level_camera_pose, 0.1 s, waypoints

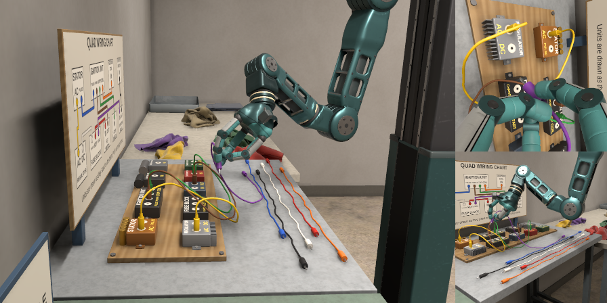R -3 260 972, -60 73 -31, -76 -41 51, 10, tips 0 14 133, 12 7 151, -11 6 151. Base. Camera 1310, 1 24 97, 100 -3 0
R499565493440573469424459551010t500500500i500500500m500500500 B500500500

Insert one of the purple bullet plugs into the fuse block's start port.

R492563500424565496439432542000i484491490m516492490
